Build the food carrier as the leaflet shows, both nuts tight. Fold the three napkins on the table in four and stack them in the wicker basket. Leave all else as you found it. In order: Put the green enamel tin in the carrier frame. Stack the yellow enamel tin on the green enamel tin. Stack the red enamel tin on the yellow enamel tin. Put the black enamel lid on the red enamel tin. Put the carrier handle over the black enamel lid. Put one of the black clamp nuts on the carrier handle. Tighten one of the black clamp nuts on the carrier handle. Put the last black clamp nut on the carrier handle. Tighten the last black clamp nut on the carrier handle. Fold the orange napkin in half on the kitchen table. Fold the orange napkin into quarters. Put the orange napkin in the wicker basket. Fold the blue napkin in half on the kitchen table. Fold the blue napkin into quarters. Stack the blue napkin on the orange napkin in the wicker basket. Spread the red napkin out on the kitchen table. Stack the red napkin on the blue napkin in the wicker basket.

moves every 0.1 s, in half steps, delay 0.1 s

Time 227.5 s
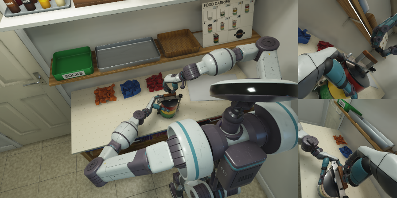C555 R528739436501600500417501555019t522537653i534576654m509576654e661669453 L524778436595526515515500401117t522511653i529372654m506375655e429741302

R423542481501488502500e420530514
R453550487
R481550494
R497532499
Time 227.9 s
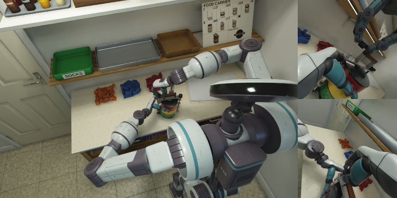C555 R511747432501600500413501549019t522537653i534577654m509576654e643673456 L524778436596526515515500401116t522511653i530372654m506375655e429741302

hold
Lt499474504i500511503m500513501
hold
hold
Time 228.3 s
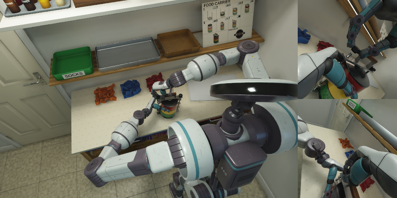C555 R511751432500600500413500549019t522537653i534576654m509576654e643677456 L524778436595526515515500401116t521511653i529372654m506375655e429741302

R503504501
R503508501
R503510501
R501508502
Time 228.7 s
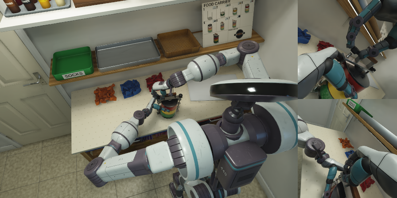C555 R511751432500600500413500549019t522537653i534576654m509576654e643678456 L524778436595526515516500401116t521510653i529372654m506375655e429741302

R501508502
R500510500
R500512500
R500512500
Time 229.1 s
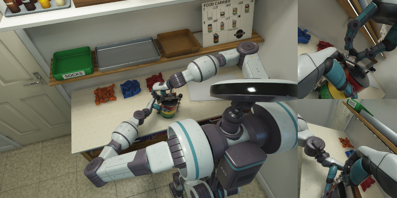C555 R511754432500600500413500549019t522537653i534576654m509576654e643679456 L524778436595526515516500401116t521510653i530372654m506375655e429741302

R500510500
R500510500
hold
hold
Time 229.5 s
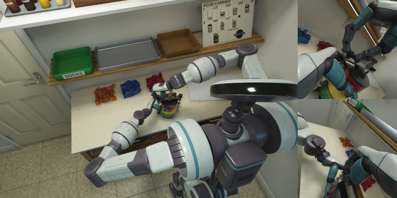C555 R511756433500600500413500549019t522537653i534576654m509576654e643681456 L524778436595526515516500401116t521510653i530373654m506375655e429741302

L502500499500502500500
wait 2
R501504497
R502506499500502500500
R502506499500514500500e490502502
R502504499500528500500
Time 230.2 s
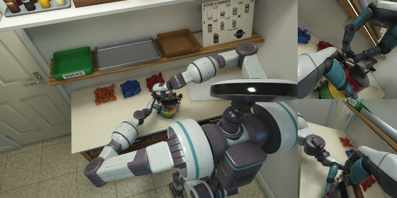C555 R511756433500600500414500550019t522537653i534576654m509576654e643681456 L524778436595526515516500401116t521510653i529372654m506375655e429741302

R500504500499536498500
R500504500499538498500
R502504499502538499500
R502504499502538499500e462510501
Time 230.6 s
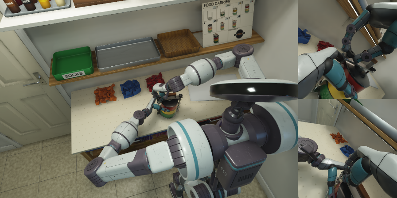C555 R511756433500600499429500570019t522537653i534576654m509576654e638683457 L524778436595526515516500401116t521510653i529372654m506375655e428741302

R500504500501538497500
R500504500501538497500
R500504500502538499500
R501504502502538499500e459510498
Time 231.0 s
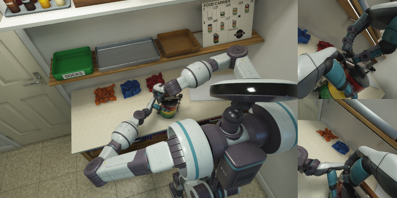C555 R511756432500600500451500587019t522537653i534576654m509576654e631686457 L524778436595526515516500401116t521510653i529372654m506375655e428741302

R501504502501538497500
R500504500501538497500
R500504500499538498500
R500504500500536500500e460514495
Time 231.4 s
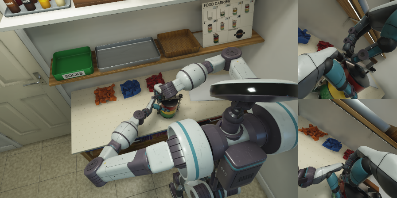C555 R511756432500600500476500597019t522537653i534576654m509576654e623688456 L524778436595526515515500401116t521510653i529372654m506375655e428741302

R501504502502536499500
R500504500501538497500e456494495
R500504500501538497500e454476495
R500504500501536497500e456466495
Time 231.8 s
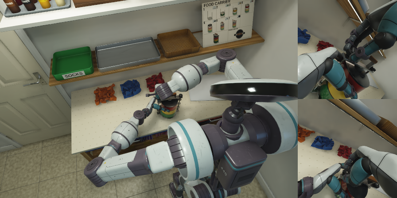C555 R511756433499600500499500600019t522537653i534576654m509576654e615690455 L524778436595526515515500401116t521510653i529372654m506375655e428741302

R500504500501522497500
R501504502
R503504501500502500500
hold
